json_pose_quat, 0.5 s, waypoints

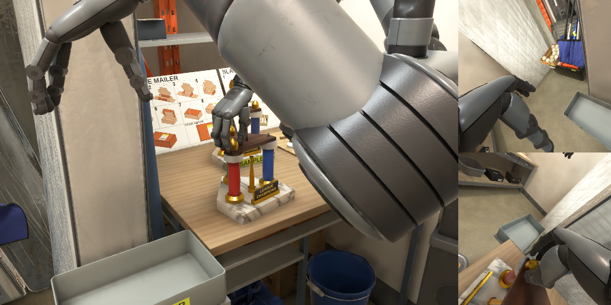R 410 42 196, 2 1 -100, 7 100 1, 31, tips 17 23 124, 26 71 125, 6 70 125, -13 41 66. L 290 441 408, 1 -1 -100, -64 -77 1, 96, tips 17 13 122, 29 -106 123, 6 -107 125, -18 -107 121. Base. Camera -139 667 509, 62 -69 -38, -75 -66 -3
{"right": {"position": [0.410, 0.042, 0.196], "rotation": [0.010, 0.037, 0.999, 0.003], "gripper": 0.031, "thumb": [0.017, 0.023, 0.124], "index": [0.026, 0.071, 0.125], "middle": [0.006, 0.070, 0.125], "ring": [-0.013, 0.041, 0.066]}, "left": {"position": [0.290, 0.441, 0.408], "rotation": [0.004, 0.941, -0.339, 0.004], "gripper": 0.096, "thumb": [0.017, 0.013, 0.122], "index": [0.029, -0.106, 0.123], "middle": [0.006, -0.107, 0.125], "ring": [-0.018, -0.107, 0.121]}, "base": [0.000, 0.000, 0.000]}

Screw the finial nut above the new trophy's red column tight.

{"right": {"position": [0.412, 0.041, 0.196], "rotation": [0.004, -0.459, 0.889, 0.003], "index": [0.025, 0.070, 0.125], "ring": [-0.013, 0.040, 0.067]}, "left": {"position": [0.291, 0.441, 0.408], "rotation": [0.005, 0.941, -0.339, 0.004]}}
